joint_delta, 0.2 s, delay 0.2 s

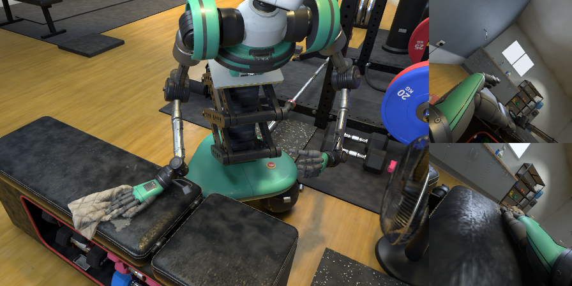R joints -4 11 7 96 -57 -57 98, 396 -484 409, 17 -42 -89, 33 -83 45, 30, tips 55 104 75, 27 142 99, 5 154 101, -18 143 99, -40 122 85. L joints 15 40 -39 85 -8 62 113, 388 77 568, -21 -96 17, -94 16 -29, 96, tips 15 12 123, 21 -106 124, 4 -106 125, -13 -107 122, -28 -104 102. Torso joints 57. Camera 1169 -402 1268, -78 19 -59, 23 97 1

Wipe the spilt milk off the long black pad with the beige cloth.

R500495501494511501504485t500501500i497497501m496487512r501500500l500500500 L500501501503500498500500
